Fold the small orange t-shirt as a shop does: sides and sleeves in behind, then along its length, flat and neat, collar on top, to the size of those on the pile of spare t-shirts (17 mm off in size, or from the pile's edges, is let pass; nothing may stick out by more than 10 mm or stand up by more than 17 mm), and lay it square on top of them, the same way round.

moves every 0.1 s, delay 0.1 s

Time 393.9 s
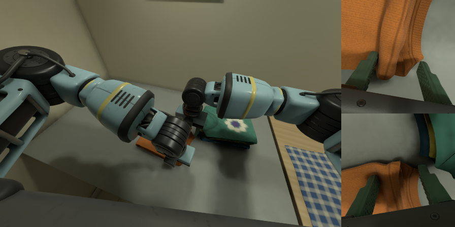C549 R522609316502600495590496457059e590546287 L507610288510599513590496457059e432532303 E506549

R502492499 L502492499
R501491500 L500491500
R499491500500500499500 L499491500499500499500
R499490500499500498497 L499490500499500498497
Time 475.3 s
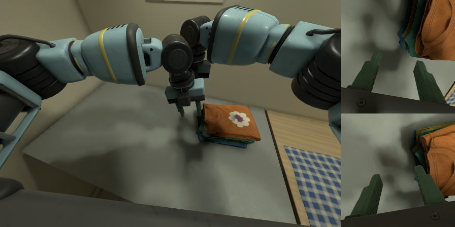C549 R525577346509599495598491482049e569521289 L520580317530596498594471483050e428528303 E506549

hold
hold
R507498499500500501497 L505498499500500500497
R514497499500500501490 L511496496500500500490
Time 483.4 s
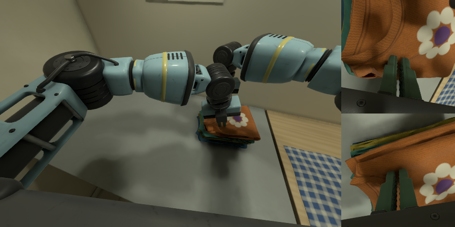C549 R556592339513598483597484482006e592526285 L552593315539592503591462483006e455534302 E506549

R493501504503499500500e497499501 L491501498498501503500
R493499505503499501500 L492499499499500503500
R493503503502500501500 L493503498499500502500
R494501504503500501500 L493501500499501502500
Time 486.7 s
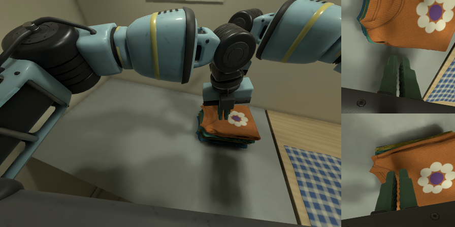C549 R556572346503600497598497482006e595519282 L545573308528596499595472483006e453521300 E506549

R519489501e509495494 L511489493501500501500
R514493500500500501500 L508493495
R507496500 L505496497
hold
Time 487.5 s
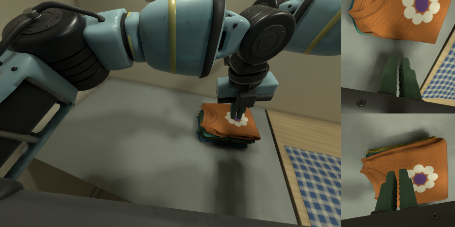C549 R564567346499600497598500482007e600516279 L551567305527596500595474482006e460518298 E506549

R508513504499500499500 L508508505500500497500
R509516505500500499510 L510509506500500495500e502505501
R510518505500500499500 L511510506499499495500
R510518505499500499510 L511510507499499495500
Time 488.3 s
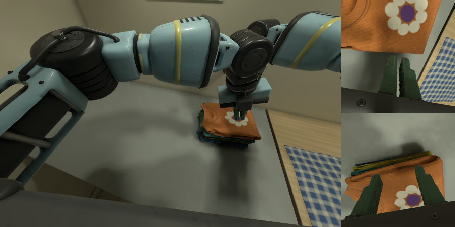C549 R572579350502600495598498482049e600524281 L558574309538593499591463483006e461524299 E506549

R511519506 L511510506500500495500
R512521506498501499505 L511510508500499495500
R512521505495501500500 L510510507499500496500
R510517504 L508507506499500497500
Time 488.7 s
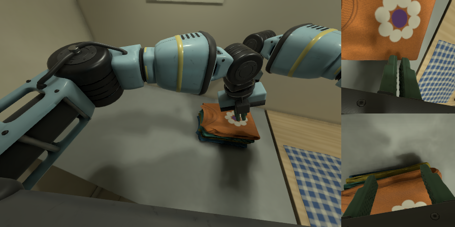C549 R576587353506600501598495482064e601526282 L563579313545589500588455484006e463529300 E506549

R508514502
L502502504
R505509499488502503500
L501502503
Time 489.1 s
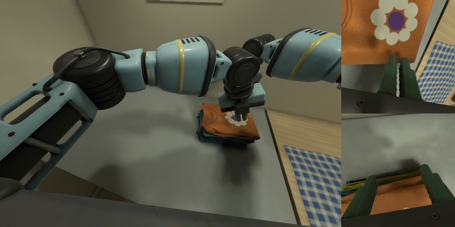C549 R577589354506600504598494483064e603527282 L565580313547588499587454484006e464531300 E506549

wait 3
L502502503
L502503505
hold
hold
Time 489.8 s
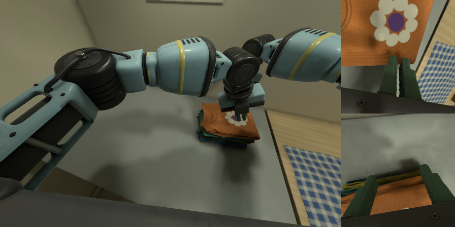C549 R577589354506600504598494483064e603527282 L565581314547588499587454484006e464532300 E506549

hold
R504506496
R504504493
R502501490490502503500
R501498488
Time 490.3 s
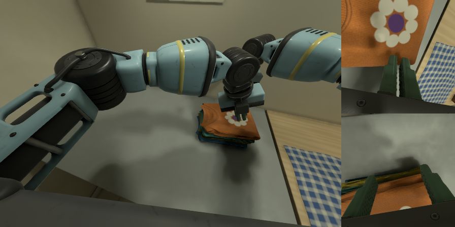C549 R577589353506600502598494483064e603527281 L565581314547588499587454484006e464532300 E506549

R498494487495501502500
R496492487
R496492489
R498495491
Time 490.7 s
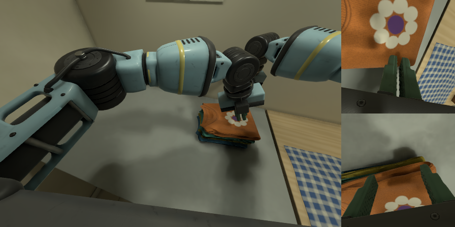C549 R577587347505600496598495482064e605526279 L565581314547588499587454484006e464531299 E506549

R499498495500500500500e503495497
hold
hold
hold
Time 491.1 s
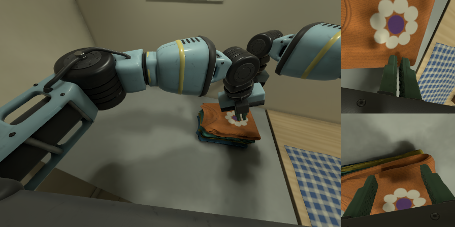C549 R576585345505600496598495482064e607524277 L565581314547588499587454484006e463531299 E506549

L499500500
R500500499500500501497 L498501500500500501500
R499500498 L497501500
L496501499500500501500
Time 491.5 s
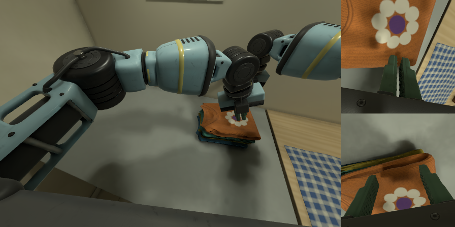C549 R576585344504600496598496482061e607524277 L564581314546589499588454484006e463531299 E506549

R499501498 L494502499500500502500
R499501498500500501497 L493503499500500503500
R499501498 L493503499
R498501497500500501500 L493503499500500502500
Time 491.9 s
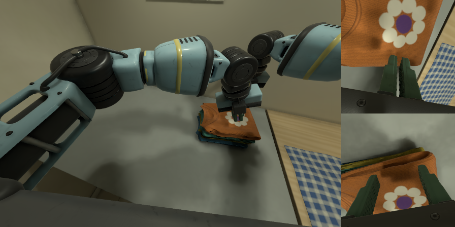C549 R576585344503600496598497482058e608524277 L562582313544590499589457484006e462531300 E506549

R498501497500500501500 L493504499501501502500
R498501498500500502495 L493504499501501502500
R499502498 L493504499500500503500
R499502498 L494504499
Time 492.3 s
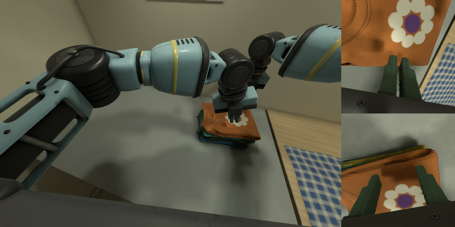C549 R575586343501600496598499482053e609525276 L558583313541591500590460483006e460531300 E506549

R499502498 L495504499500500502500
R499502498501500501495 L494504500500500502500
R499502498 L494504500
R499502498 L495505500500500501500
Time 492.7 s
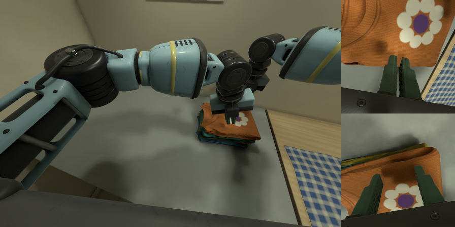C549 R575587342500600497598500482048e610525276 L556585312538592500591462483006e459531300 E506549

R498503498 L495506500500500502500
R499503498500500500495 L495505500e498497500
R500502498 L495505500500500501500
R500502498500500501496 L496505500500500501500
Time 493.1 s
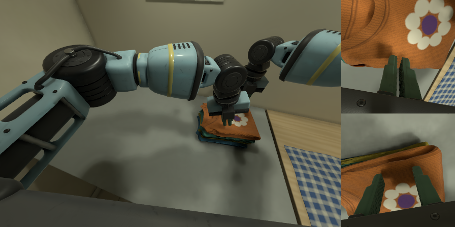C549 R574588341500600497598500482043e611526275 L554587312536593500592464483006e458531301 E506549

R500504498 L496507500
R500504499500500500497 L496506501500500501500
R499505499 L496507501
R499505498 L496507500501500501500
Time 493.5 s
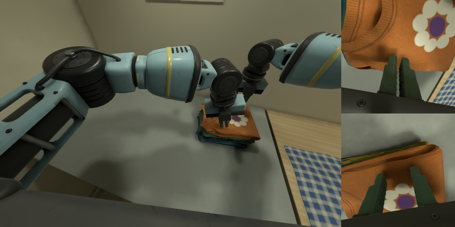C549 R574590340499600497598500482036e611526275 L552590313535594500592466483006e457532301 E506549

R500505499 L497507500
R501506499 L498507500500500501500
R500507500 L499507500
R500507500500500500497 L500507500
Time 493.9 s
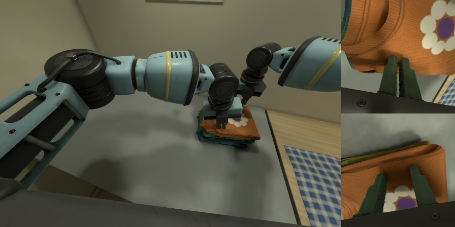C549 R574592340499600497598500482036e612527275 L551594313534594500593467483006e456533302 E506549

R500507500 L500506500
R500507500 L500505500
R500505502 L500503500
R501503504
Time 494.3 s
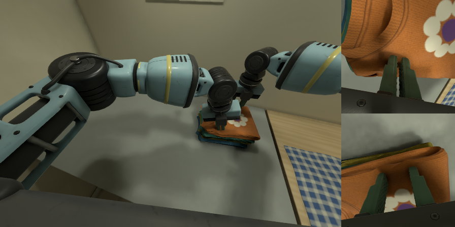C549 R574595340499600497598500482033e612529275 L551596313534594500593467483006e457534302 E506549

R501501504
R500501503
hold
R500500501
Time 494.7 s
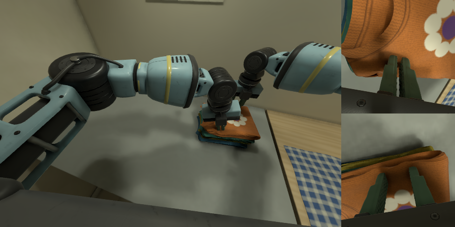C549 R574595341499600497598500482033e611530276 L551596313534594500593467483006e457535302 E506549

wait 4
L499500499
L499500498
L499500498
hold
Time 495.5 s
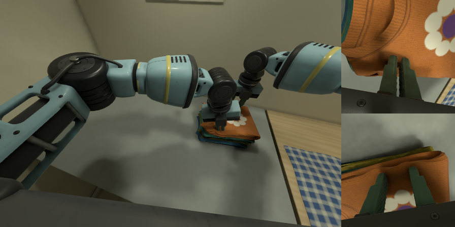C549 R574595341499600497598500482033e611530276 L550596312534594500593467483006e456534302 E506549

hold
L500500500
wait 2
R500497500 L500497500
R500493500 L500493500
R500489500 L500489500
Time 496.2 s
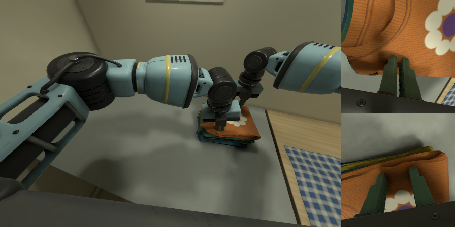C549 R574595341499600497598500482033e611529276 L550596312534594500593467483006e456534302 E506549

R500487500e498491500 L500486499
R500488500 L500483499
R500492500500500500504 L500483499
R501495501 L499484499
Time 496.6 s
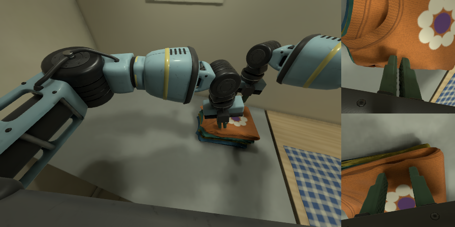C549 R574591341499600497598500482033e610527276 L550591312534594500593467483006e456531302 E506549

R501494502500500499503 L500483498500500501500
R501495501 L500483496
R501496501500500499506e500499499 L500484495500501501500e502487497
R502497503e497499502 L500484495500500502500
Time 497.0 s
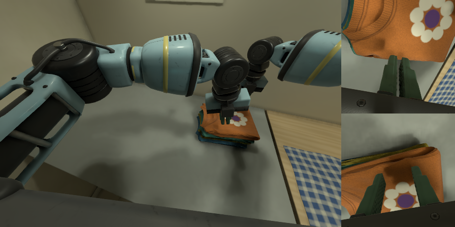C549 R574588342500600497598499482040e610526276 L550583311533594500593468483006e456528301 E506549

R501497503499500499507e495498503 L500484493500500502500
R502497503e495496503 L500484493500500502500
R502497504500500498507e496498502 L500483492500500502500
R503499504e496500503 L500486491500500503500
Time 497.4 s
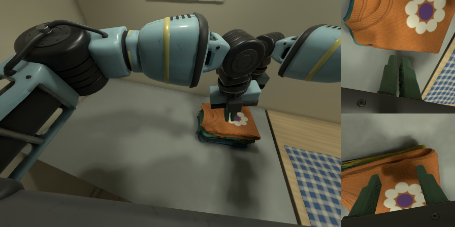C549 R575586343501600496598498482053e609524276 L550575308531595500594470483006e457522299 E506549

R502499503500500498504 L500487492500501503500
R502499503 L500489494500500502500
R501501502 L499493495500500502500
R501500502 L500496497
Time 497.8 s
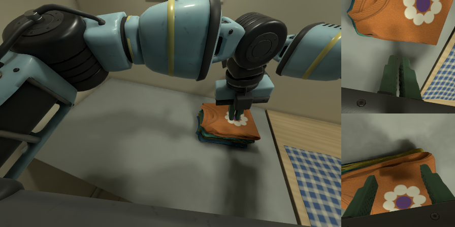C549 R576585344504600496598495482064e607524277 L550569305527596500595474483006e459518298 E506549

hold
R500500500 L500500500
hold
R500499500499500500503 L499500500500500500506
R500496499 L495499500
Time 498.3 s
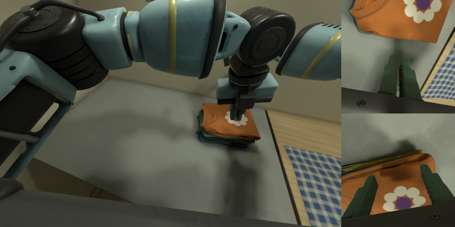C549 R576585345504600496598495482064e607524277 L550568304526597500595475482006e459517298 E506549

R500492497500500500509 L490498501501500501517
R501486494501500501500 L484496501
R501481492501500502508 L479495501500500502516
R502478491500500502500 L474494501500500503500
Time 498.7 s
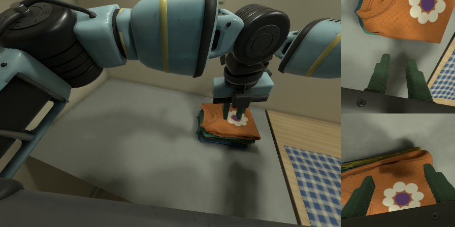C549 R576582343503600496598496482073e608523276 L546567304525597501595476482025e456516298 E506549

R502477489500500502507 L471495501501500503515e477491501
R503478486500500502500 L470495501501500503500e475490500
R503480484500500502504 L470496500500500503511
R503484483 L470497500500500503500
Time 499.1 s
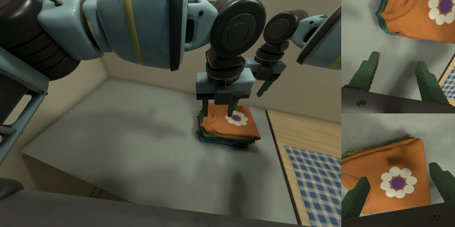C549 R577572339500600497598499482088e612519272 L534564305521598502596480482054e446513299 E506549

R504489483500500500504e511491487 L471499501500500503509
R504491482 L471500501500500503500
R504491480500500500504 L471500500500500503509
R505492477 L472500499501500503500
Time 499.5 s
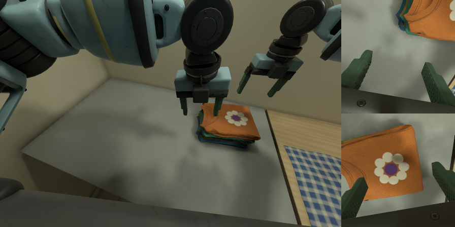C549 R579567332500600497598500482096e618516266 L523564305518598502597483482074e435512299 E506549

R506492476499500500503 L472500499501500503508
R507492475 L472500499500500503500e477497496
R507493473500500500503 L472500500500500502507e477497495
R508495471 L473500499500500502500e477499495
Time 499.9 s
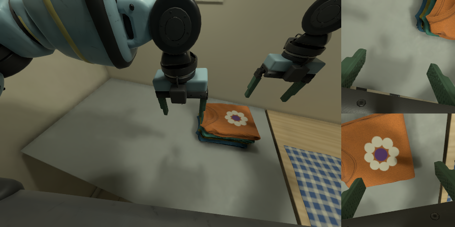C549 R582563321500600497598500482103e624515259 L509564304513599503598487482091e425512298 E506549

R508495470 L473500499500500503506e479500495
R508495469 L473500499500500503500e479499494
R509496467499500501503 L473500499501500503504
R509497465 L473500498
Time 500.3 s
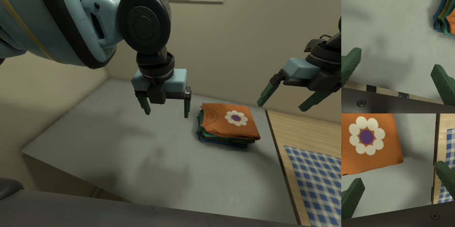C549 R585561309500600498598500482106e632516248 L498564304510599503598490482104e415511295 E506549

R509497465 L475500498500500502500
R509498468e512505474 L477500499500500502500
R508499472 L481500499500500502500
R506499478 L485500499
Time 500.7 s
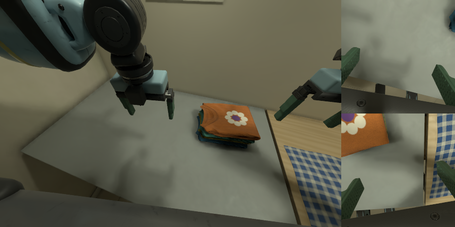C549 R589559293499600497598500482109e638519237 L486564303507600504598494482108e405512292 E506549

R505500485e505510491 L490500499500500501500
R502500493e503508497
L499500500
R500500500
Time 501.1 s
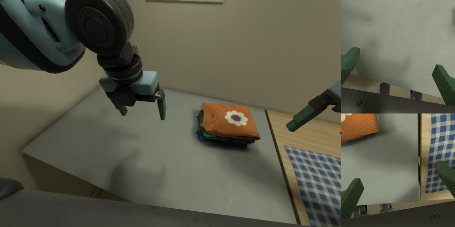C549 R591559286499600497598500482109e641523231 L481564303506600504598495482108e402513291 E506549

hold
hold
hold
hold
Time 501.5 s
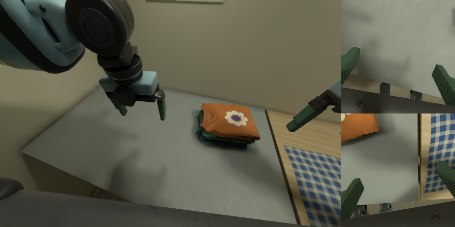C549 R591559286499600497598500482109e641523231 L481564303506600504598495482108e402513291 E506549

hold
hold
hold
hold
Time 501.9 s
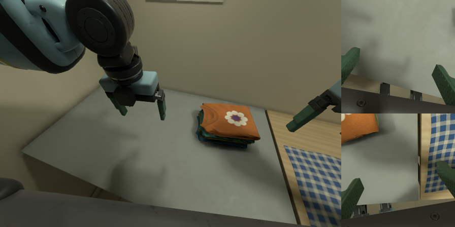C549 R591559286499600497598500482109e641523231 L481564303506600504598495482108e402513291 E506549

done
